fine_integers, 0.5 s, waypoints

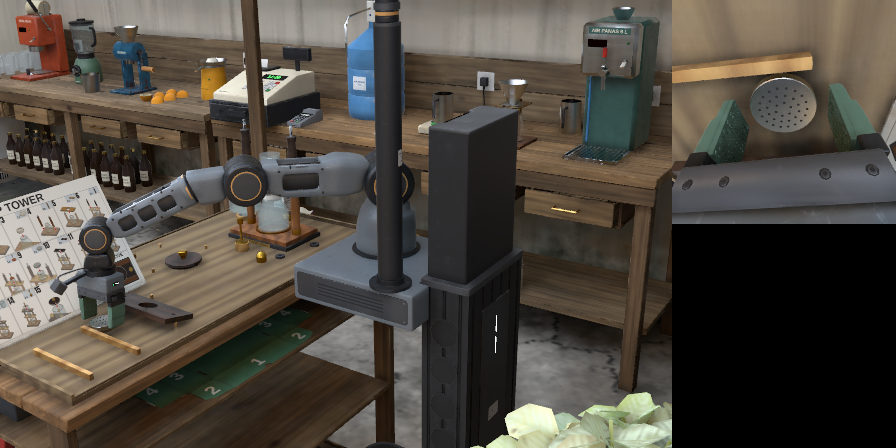R 500 480 40, -1 10 -99, 100 7 0, 76. Base. Camera -904 1451 833, 57 -75 -34, -80 -60 -4
50002,48044,3986,-20878,-22438,-1057,7598,0,0,0

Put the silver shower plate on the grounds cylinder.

49998,48060,3280,-20878,-22437,-1080,6898,0,0,-1
